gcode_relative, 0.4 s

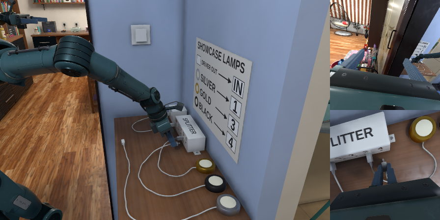R 337 -685 899, 23 -34 -91, -80 -60 2, 12. L 539 145 1296, 46 -88 -7, -89 -47 1, 110. Base. Camera -399 -995 1400, 82 38 -42, 42 -91 0

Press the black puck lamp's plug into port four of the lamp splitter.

T1 G91 G1 X5.4 Y-6.6 Z0.6 A0.0 B0.0 C0.0 S0.1
